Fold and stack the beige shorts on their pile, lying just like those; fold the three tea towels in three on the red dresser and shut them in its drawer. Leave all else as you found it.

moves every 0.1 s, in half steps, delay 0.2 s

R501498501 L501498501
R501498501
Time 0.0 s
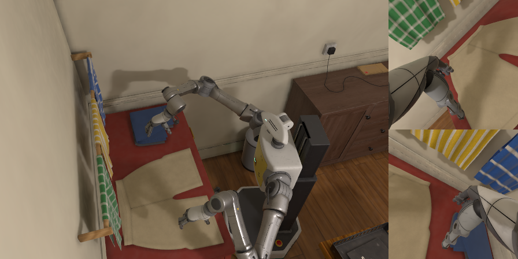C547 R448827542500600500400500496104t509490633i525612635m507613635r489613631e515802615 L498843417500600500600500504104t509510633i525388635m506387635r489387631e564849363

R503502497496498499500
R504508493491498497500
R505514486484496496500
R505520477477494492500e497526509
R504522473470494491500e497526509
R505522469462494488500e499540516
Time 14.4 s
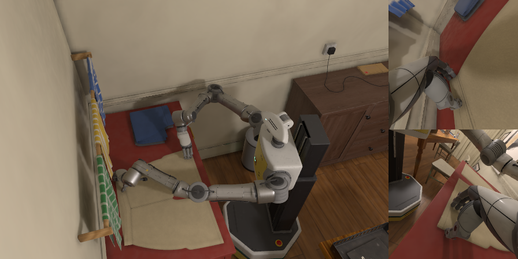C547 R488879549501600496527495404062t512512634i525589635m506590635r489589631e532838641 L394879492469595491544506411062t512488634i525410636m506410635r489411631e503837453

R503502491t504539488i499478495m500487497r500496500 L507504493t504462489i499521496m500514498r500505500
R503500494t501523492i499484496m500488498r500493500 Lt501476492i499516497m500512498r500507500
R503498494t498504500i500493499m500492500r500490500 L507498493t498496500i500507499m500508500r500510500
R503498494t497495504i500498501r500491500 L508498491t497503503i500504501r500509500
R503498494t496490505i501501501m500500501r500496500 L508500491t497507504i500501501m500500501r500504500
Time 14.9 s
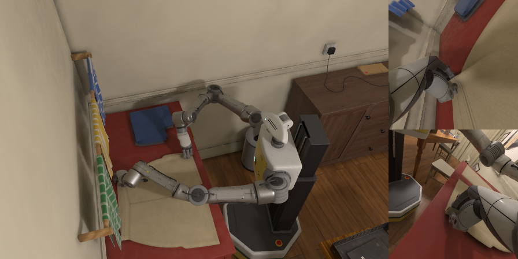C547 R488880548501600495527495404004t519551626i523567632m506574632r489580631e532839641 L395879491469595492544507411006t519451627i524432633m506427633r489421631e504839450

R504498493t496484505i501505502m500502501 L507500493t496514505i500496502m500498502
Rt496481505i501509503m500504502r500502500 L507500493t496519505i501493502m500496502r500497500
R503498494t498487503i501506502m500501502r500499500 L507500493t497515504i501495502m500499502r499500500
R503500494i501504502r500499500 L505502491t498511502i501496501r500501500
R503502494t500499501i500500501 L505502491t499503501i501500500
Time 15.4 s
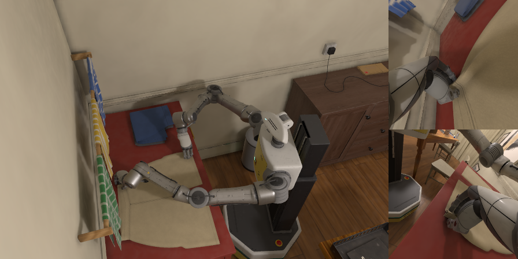C547 R488879547501600495527495404024t516533633i524572635m506574635r489575631e531839640 L395879490469595492544507411023t516466633i524429635m506426635r489425631e504840447

R503502494i500498500m500497500r500497500 L505502491t500499500r500504500
R501502493t501510498i499495498m500497499r500494500 L507504493t501489498i499507499m500503499r500506500
R503502491t502525493i499487496m500493498e493500493 L508504491t502477493i498514496m500507497
R503502491t504537485i498481493m500490496r500496500e494500494 L505502491t504467486i498520493m500510496
R503500494t503530486i498483494m500491497r500498500e494498494 L505500491t503470486i498519493m500510496r500502500
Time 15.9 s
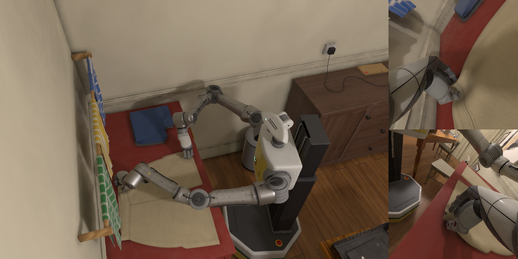C547 R489879546501600495527495404021t516533633i524569634m506571635r489570631e531839640 L396879488469595492544507411020t516465633i525430635m506428635r489431631e504841445

R504498496t502523488i498485494m500492497r500497500e496502496 Lt502477488r500502500
R504498496t502523489m500493498r500497500e496504496 L507500493t502477489m500507498r500502500
R503498494t502523488i499484494m500493498r500497500 L507500493t502476488i498517494m500507498r500503500
R503498494t502524488i499482494m500492498r500497500 L507500493t502476488i498518493m500508498
R503500494t502525487m499491497r500497500 L506500494t502475487i498520493m499509497r500503500
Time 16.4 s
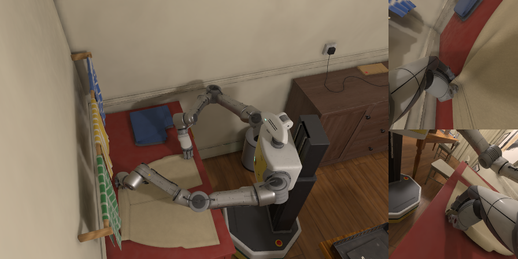C547 R489880545501600495527495404001t518547630i523564633m507565633r489565631e530838639 L397879487469595492544507411003t518453630i524435634m507434633r489434631e504842443

Rt502525487i497481493 Lt502475487
R503500497t503527486i497481492m499490496r500497500 Lt502475487i499521492r500502500
Rt503527486 Lt503474487m500509497
Rt503527486i497480492m500490496 L503500497t503473486i498521492r500501500
Rt503527486 Lt503473486m500510496r500501500
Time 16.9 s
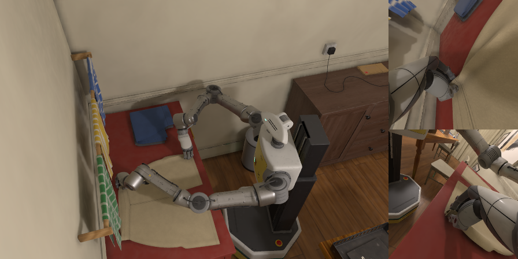C547 R489879544501600495527495404000t518547631i525563634m506564634r489561631e530838639 L397879487469595492544507411002t518453631i525435635m506435634r489438631e504843442

Rt503527486 Lt503473486r500502500
Rt503528485m500490496r500499500 Lt503472486i497522491
Rt503528485i497479491 Lt503472485m500510496
Rt503528485 Lt503472485i496522491m500511496
Rt503528485 Lt503472484r500501500
Rt503528485m500489495r500499500 Lt503471485m499512495
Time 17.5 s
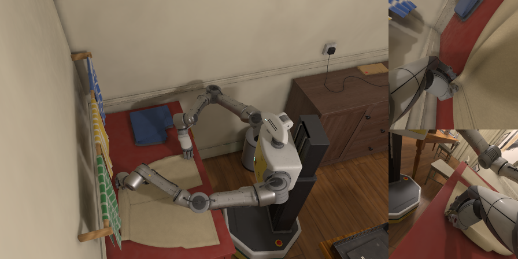C547 R489879544501600495527495404000t518547631i526562635m506563635r489559631e530838639 L397878487469595492545507411002t518453631i529437635m507435635r489440631e504843442

Rt503528485 Lt503471485r500501500
Rt503528485 L503502497t503471485i495522491
Rt503528485 Lt503471484m500512495r500501500
R501500499t503528485 Lt503471484
R501494499t503528485 L503500497t503470484i496523490
R503486497t503528485 L503496497t503470484
R503474497t503528485 L503490497t503470484
R504462496t503528485 L504484496501502501500t503470484i497524490
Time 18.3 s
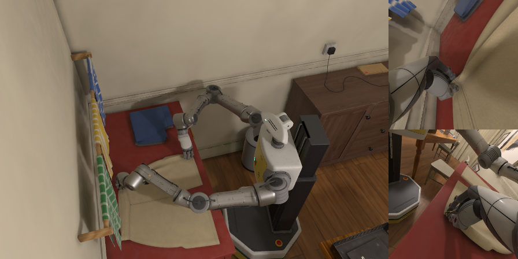C547 R489879544501600495527495404000t518548631i528562635m506563635r489559632e530838639 L397878486469595492544507411001t518453632i525435636m507436635r489442631e504843442

R504450493503500500500t503528485r500499500 L506476494503504503500t503470484r500501500
R504440487503502500500t503528485 L507472493504504501500t503470484
R505436483t503528485m500488495 L505470491504506501500t503470484m499512495
R505436480503502500500t503528485 L505470489503506503500t503470484
R507434476t503528485 L507472487503504503500t503470484
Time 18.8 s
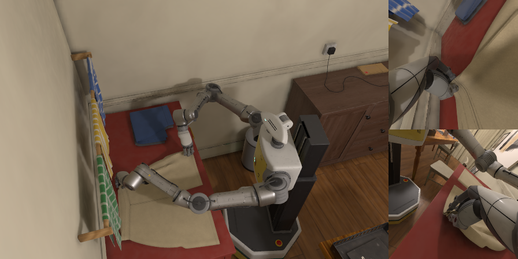C547 R490868542501600496527496404000t518548631i528562635m506563635r489559632e528833638 L397874486468595494542509410001t518453632i525435636m507436635r489442631e504841440

R508436469503500500500t503529485r500499499e478466476 L507472484503504503500t504470483i496525489
R511440466503500500500t503529484 L508474483504504501500t504470483
R509442464501502501500t503529484i493479491 L508474483504506501500t504469483r500501500
R511446463501502501500t503529484r500499500 L507476481503506503500t504469483i489518492m499514494
R509450462t503529484 L507474481503504503500t504469483
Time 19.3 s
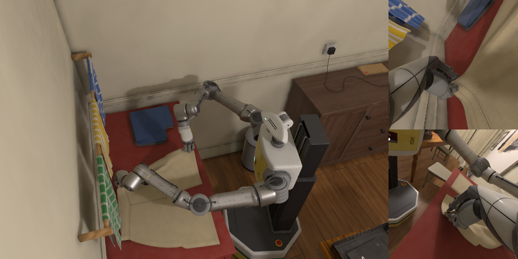C547 R491851536501600499526498403000t518548631i528562635m506564635r489558631e523824632 L398867483466594498538512408000t518453632i532440635m507436636r489443631e505838437

R509458464503500500500t503529484i495477490 L508480483t504469483i490519491r500501500
R509468470t503529484m499488495 L507486484501502501500t504469483i494524489
R507478479t503529484 L507488490501502501500t504469483
R504486487t503530484 L506492494t504469483
R504492496t503530484r500499500 Lt504469483
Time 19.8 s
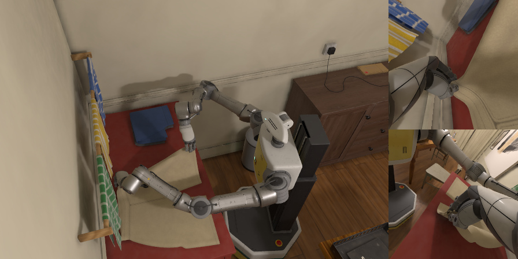C547 R493840527501600501525500403000t518548632i526563636m506563635r489558631e518817624 L399862478464593502534515407000t518452632i526436636m506438636r489444631e505837433

R504496498t503530484 Lt504469483
Rt503530483m501488494r500498500 Lt504469483
Rt503530483 Lt504469483
Rt503530483 Lt504469483
Rt503530483 Lt504469483
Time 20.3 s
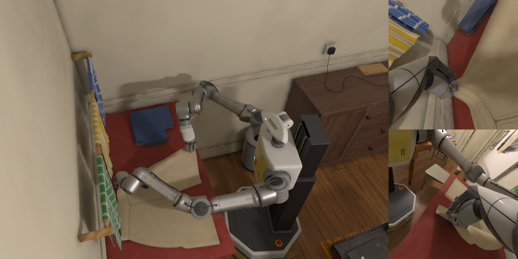C547 R493838525501600500525500403000t518548632i526563636m506562635r489557632e517816623 L399861478464593502534515407000t518452632i525436636m506439635r489444631e505837432

Rt503530483 L504496498t504469483
Rt503530483 L507496498t504469483
Rt503530483 Lt504469483
Rt503530483 Lt504469483
Rt503530483 Lt504469483
Rt503530483 Lt504469483
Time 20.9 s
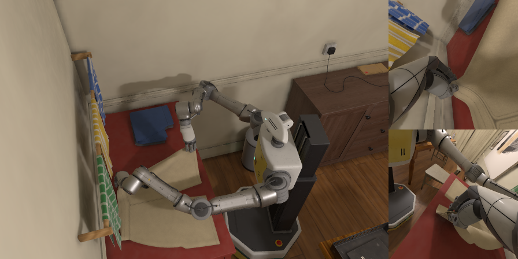C547 R493838525501600500525500403000t518548632i526563636m507562635r489556632e517816623 L399861478464593502534515407000t518452632i525436636m506439635r489444631e506837431

R503498500501502501500t503530483 Lt504469483
Rt503530483 Lt504469483
Rt503530483 Lt504469483
R504498501t503530483 L506498500t504469483 B501502499
R507498504499498501500t503530483 L510498501t504469483 B502504498
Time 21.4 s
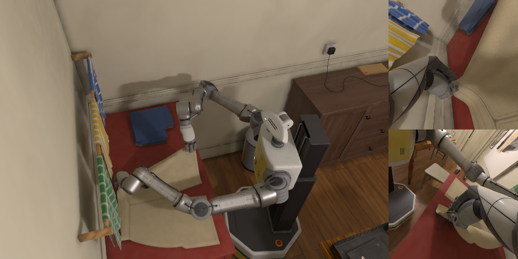C547 R493838525500600501524501403000t518548632i526563636m507562635r489556632e517816623 L399861478464593502534515407000t518452632i525436636m506439635r489444631e506837431

R507498504t503530483 L510498501t504469483 B503506497
R509498505500498500500t503530483 L511498500t504469483 B504507497
R509498508t503530483 L514498503500498500500t504469483 B505507496
R510498510t503530483 L516500504t504469483 B505508496
R513498512500498500500t503530483 L516498507500498500500t504469483 B506510495
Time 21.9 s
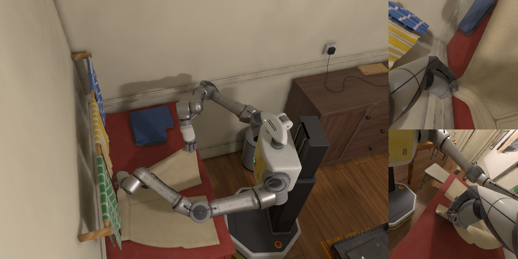C547 R493838525500600500524500403000t518548632i526563636m507562635r489556632e518816623 L400861477464593502533515407000t518452632i525436636m506439635r489444631e504838428

R514498511t503530483 L518496504501498501500t504469483 B507511494
R514498511501496499500t503530483 L518498504t504469483 B507512494
R514498514t503530483 L518500504501498499500t504469483 B507512494
R517496514500498500500t503530483 L520498505501496499500t504469483 B508513494
R516498515500498500500t503530483 L521498507500496500500t504469483 B508514493
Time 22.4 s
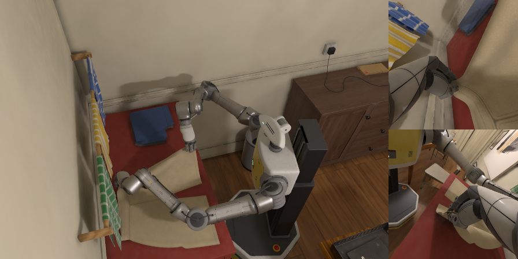C547 R493838525500600501524500403000t518548632i526563636m507562635r489556632e519817622 L400861478464593503533515407000t518452632i525436636m506439635r489444631e501842421

R516498515500496500500t503530483 L521498507t504469483 B508514493
R516498515t503530483 L523498505500498500500t504469483 B508514493
R517498517500496500500t503530483 L523498505500496500500t504469483 B509514493
R517498517t503530483 L521498507500496500500t504469483 B509515492
R516498515501498499500t503530483 L520498508t504469483 B508514493
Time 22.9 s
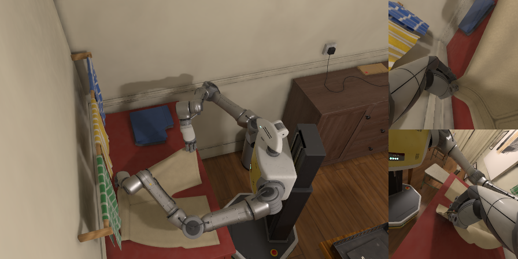C547 R493838525500600500524500403000t518548632i526563636m507562635r489556632e521817621 L400861478464593502534515407000t518452632i525436636m506439635r489444631e496845412

R517498514501498499500t503530483 L521500507500498500500t504469483 B508514493
R517498517500496500500t503530483 L521498504500496500500t504469483 B508514493
R514498514t503530483 L520498505t504469483 B508513493
R513498512500498500500t503530483 L517498505t504469483 B507512494
R514498514501498499500t503530483 L517498505500498500500t504469483 B507511494
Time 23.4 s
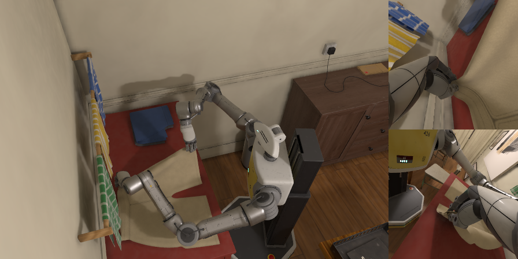C547 R494838525500600500524500403000t518548632i526563636m507562635r489556632e524817620 L400861478464593502534515407000t518452632i525436636m506439635r489444631e491848405

R514498511t503530483 L517498505t504469483 B506511495
R511498508500498500500t503530483 L516498504500498500500t504469483 B506510495
R511498508t503530483 L514498503t504469483 B505509496
R509498508501498501500t503530483 L511498503500498500500t504469483 B504507497
R507498507t503530483 L510498504t504469483 B503506497
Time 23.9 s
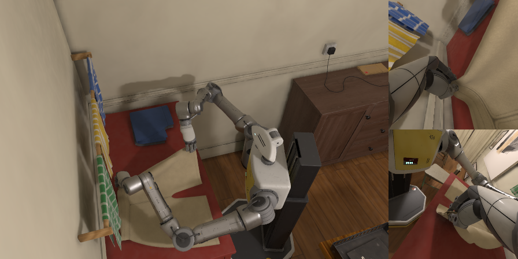C547 R494838525501600500524500403000t518548632i526563636m507562635r489556632e526817618 L400861478464593502533515407000t518452632i525436636m506439635r489444631e486850400

R507496504500498500500t503530483 L509496503t504469483 B503505497
R506498503t503530483 Lt504469483 B502503498
R504498501t503530483 L504498498t504469483 B501502499
Rt503530483 Lt504469483
Rt503530483 Lt504469483
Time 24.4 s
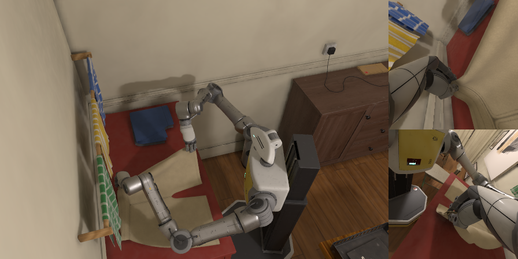C547 R493838525501600500524500403000t518548632i526563636m507562635r489556632e527817617 L400861478464593502533515407000t518452632i525436636m506439635r489444631e484851398

Rt503530483 L501498499t504469483
Rt503530483 Lt504469483
Rt503530483 Lt504469483
Rt503530483 Lt504469483
Rt503530483 Lt504469483
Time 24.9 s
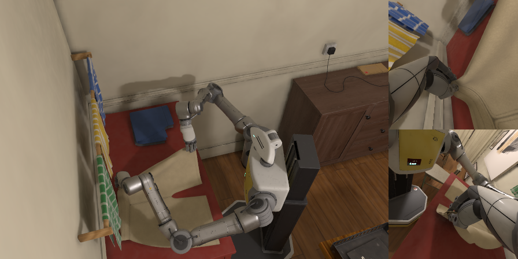C547 R494838525501600500524500403000t518548632i526563636m507562635r489556632e527817617 L400861478464593502533515407000t518452632i525436636m506439635r489444631e483851398

Rt503530483 Lt504469483
Rt503530483 Lt504469483
Rt503530483 Lt504469483
Rt503530483 Lt504469483
Rt503530483 Lt504469483
R501500499t503530483e497498500 Lt504469483e500496503
Rt503530483e499494501 L501500499t504469483e503494503
Rt503530483e500490503 Lt504469483e503492503
Rt503530483e500488503 Lt504469483e504490501
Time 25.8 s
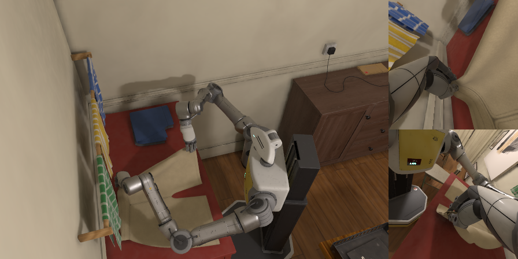C547 R494838525501600500524500403000t518548632i526563636m507562635r489556632e527816617 L400861478464593502533515407000t518452632i525436636m506439635r489444631e484851397

Rt503530483e502486504 Lt504469483e504488501
Rt503530483e502486504 Lt504469483e506486503
Rt503530483e502484504 Lt504469483e506484503
Rt503530483e502482504 Lt504469483e507484501
Rt503530483e503484503 Lt504469483e506484503
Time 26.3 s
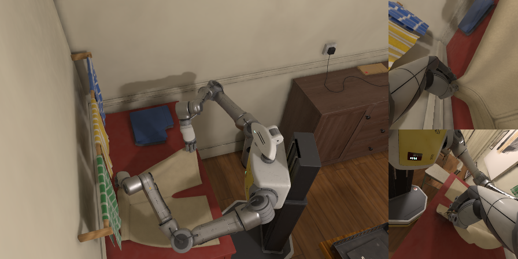C547 R494838525501600501524500403000t518548632i526563636m507562635r489556632e528812618 L400861478464593503533515407000t518452632i525436636m506439635r489444631e485847397

Rt503530483e501486501 Lt504469483e507484504
Rt503530483e501484501 Lt504469483e507482504
Rt503530483e501482501 Lt504469483e507480504
Rt503530483e501482501 Lt504469483e507482504
Rt503530483e501482501 Lt504469483e506482506
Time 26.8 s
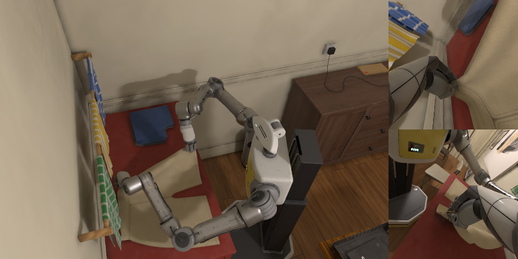C547 R494838525501600500524500403000t518548632i526563636m507562635r489556632e530807619 L400861478464593502533515407000t518452632i525436636m506439635r489444631e487843397

Rt503530483e501486501 L504498498t504469483e506484506
R503496500t503530483e500490500 Lt504469483e504486504
Rt503530483e500492500 L501496499t504469483
Rt503530483 Lt504469483
Rt503530483 Lt504469483
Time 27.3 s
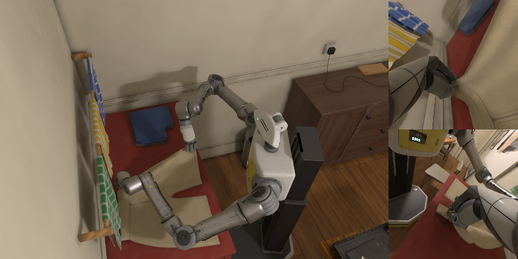C547 R494838525501600500524500403000t518548632i526563636m507562635r489556632e531802620 L400861478464593503533515407000t518453632i525436636m506439635r489444631e489838397

Rt503530483 Lt504469483
Rt503530483 Lt504469483
Rt503530483 Lt504469483
Rt503530483 Lt504468483
R503496497t503530483 Lt504468483
R503494494t503530483 L503496497t504468483
R504490490t503530483 L503494494t504468482
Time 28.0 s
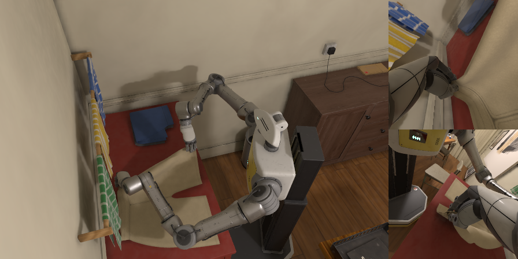C547 R494838525501600500524500403000t518548632i526563636m507562635r489556632e531802620 L400861478464593502533515407000t518453632i525436636m506439635r489444631e489838397

R505484483t503530483 L501492490501502501500t504468482r500501500
R507478476t503530483 L501490487t504468482
R508474469501502501500t503530483 L501486484501502501500t504468482
R509470462t503530483 L502484483503502500500t504468482
R510466455503502500500t503530483 L504484479504504501500t504468482
